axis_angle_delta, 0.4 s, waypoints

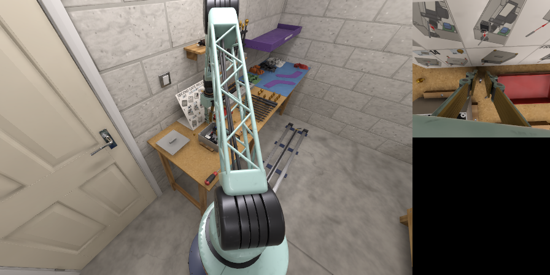R 618 -607 844, 0 0 -100, -18 -98 0, 24. Base. Head -51 47. Camera 31 148 1652, 43 -53 -73, -77 -63 0

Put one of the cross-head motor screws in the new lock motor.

position: 0.0 0.0 0.0; rotation: 0.16 0.09 0.98 0.8; gripper: 0.0
base: 0.0 0.0 0.0
